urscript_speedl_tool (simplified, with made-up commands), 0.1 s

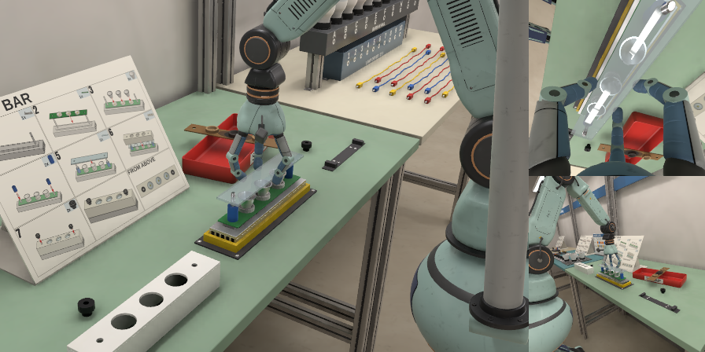R 17 552 1119, 0 100 0, -87 0 50, 55, tips 0 -39 147, 29 18 146, -28 18 146. Base. Camera 647, 2 45 89, 100 -5 0

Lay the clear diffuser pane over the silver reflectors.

speedl(in_tool([-0.002, 0.004, 0.030, 0.00, 0.00, 0.00]), a=5)
rq_move(184)
set_thumb([0.000, 0.000, 0.000])
set_index([0.000, 0.000, 0.000])
set_middle([0.000, 0.000, 0.000])
set_base([0.000, 0.000, 0.00])
